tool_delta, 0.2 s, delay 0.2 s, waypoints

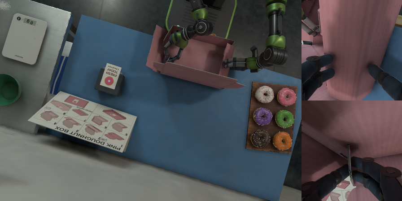R 96 1339 260, -38 64 -66, 86 -1 -50, 0, tips 0 -8 144, 12 5 146, -12 5 146. L 394 1301 213, -79 62 -1, 61 78 -16, 51, tips 0 34 145, 12 -36 147, -12 -33 146. Base. Camera 1377, 0 100 3, 100 0 0

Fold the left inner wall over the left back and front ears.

R507498506500504499500t500525485i500479488m500480490 L496500515468500506500t500500500i500501500m500500500 B500499500
